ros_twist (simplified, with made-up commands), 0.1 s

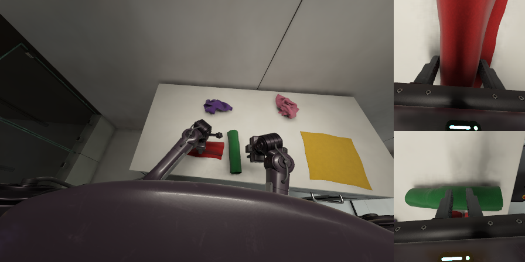R 386 -238 987, 18 0 -98, -98 1 -18, 22. L 441 9 909, 3 1 -100, -100 2 -3, 68. Base. Head 5 60. Camera 121 5 1639, 50 4 -87, 9 -100 0

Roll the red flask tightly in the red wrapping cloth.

right_twist: {linear: {x: 0.000, y: 0.000, z: 0.000}, angular: {x: 0.00, y: 0.00, z: 0.00}}
right_gripper: {position: 0.022}
left_twist: {linear: {x: 0.000, y: 0.001, z: 0.007}, angular: {x: 0.00, y: 0.00, z: 0.00}}
left_gripper: {position: 0.063}
cmd_vel: {linear: {x: 0.000, y: 0.000}, angular: {z: 0.00}}
head: {pan: 0.00, tilt: 0.00}
